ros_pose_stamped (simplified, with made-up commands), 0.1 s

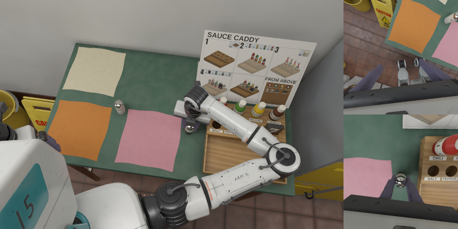R 317 -423 877, 0 0 -100, -61 -80 0, 35. L 355 114 1032, 0 0 -100, 0 -100 0, 128. Base. Camera 13 -212 1838, 36 -15 -92, -36 -93 1
right_pose: {position: {x: 0.3168, y: -0.4232, z: 0.8768}, orientation: {x: 0.947, y: -0.320, z: -0.001, w: 0.000}}
right_gripper: {position: 0.0354}
left_pose: {position: {x: 0.3553, y: 0.1136, z: 1.0316}, orientation: {x: 1.000, y: 0.001, z: 0.000, w: 0.000}}
left_gripper: {position: 0.1280}
base: {forward: 0.0000, left: 0.0000, turn_left: 0.000}

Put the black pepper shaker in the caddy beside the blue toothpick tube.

right_pose: {position: {x: 0.3168, y: -0.4232, z: 0.8798}, orientation: {x: 0.947, y: -0.320, z: 0.000, w: 0.000}}
right_gripper: {position: 0.0325}
base: {forward: -0.0002, left: 0.0000, turn_left: 0.000}
